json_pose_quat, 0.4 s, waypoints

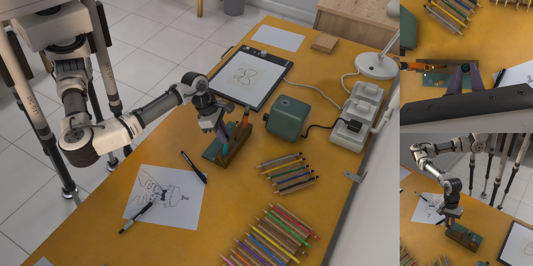R 693 275 980, 40 25 -88, 52 -85 0, 17. Base. Camera 1197 -262 1825, -50 43 -75, 64 77 1
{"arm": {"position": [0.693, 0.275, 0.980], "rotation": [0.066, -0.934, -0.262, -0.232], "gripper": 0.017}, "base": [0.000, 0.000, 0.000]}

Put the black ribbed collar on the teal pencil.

{"arm": {"position": [0.693, 0.275, 0.981], "rotation": [0.068, -0.936, -0.262, -0.226], "gripper": 0.007}}
